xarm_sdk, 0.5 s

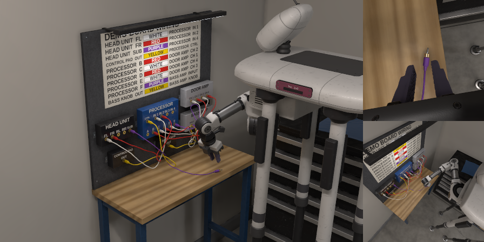R 569 -107 79, 3 -42 -91, -100 -7 1, 26. Camera -781 1483 1117, 65 -66 -38, -71 -71 0
arm.set_servo_cartesian([568.6, -107.2, 79.4, 179.7, -25.1, -85.6])
arm.set_gripper_position(203)

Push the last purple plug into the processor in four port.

arm.set_servo_cartesian([569.4, -119.0, 63.4, 179.5, -25.0, -89.3])
